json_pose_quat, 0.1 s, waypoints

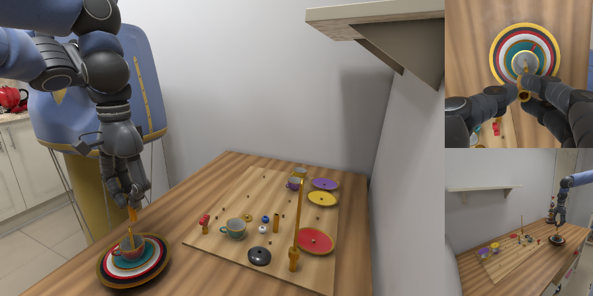R 540 -344 194, 1 1 -100, -99 11 -1, 2, tips 0 -12 176, 15 11 177, -15 13 178. Base. Camera 954 -623 475, -50 79 -35, 85 53 -1
{"arm": {"position": [0.540, -0.344, 0.194], "rotation": [0.008, -0.668, 0.744, 0.000], "gripper": 0.002, "thumb": [0.000, -0.012, 0.176], "index": [0.015, 0.011, 0.177], "middle": [-0.015, 0.013, 0.178]}, "base": [0.000, 0.000, 0.000]}

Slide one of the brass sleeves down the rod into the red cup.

{"arm": {"position": [0.535, -0.350, 0.194], "rotation": [0.000, -0.669, 0.743, -0.002], "gripper": 0.000, "thumb": [0.000, -0.007, 0.174], "index": [0.015, 0.010, 0.177], "middle": [-0.015, 0.007, 0.176]}}
